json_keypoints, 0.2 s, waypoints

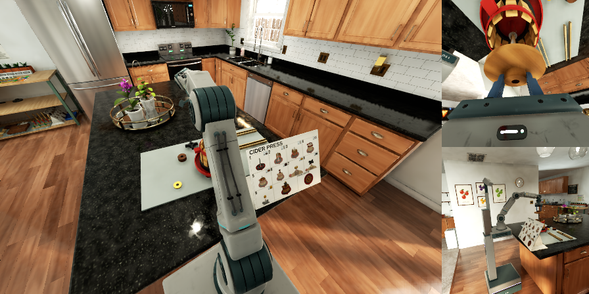R 576 -198 317, -28 -40 -87, 81 -59 1, 45. Base. Head -31 41. Camera -4 107 718, 65 -39 -66, -51 -86 0
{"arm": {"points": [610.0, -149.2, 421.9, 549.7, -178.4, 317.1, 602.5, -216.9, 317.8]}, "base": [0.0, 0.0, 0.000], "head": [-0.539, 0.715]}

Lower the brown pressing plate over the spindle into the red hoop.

{"arm": {"points": [609.8, -149.0, 417.0, 553.6, -181.1, 312.3, 598.1, -213.6, 312.9]}}
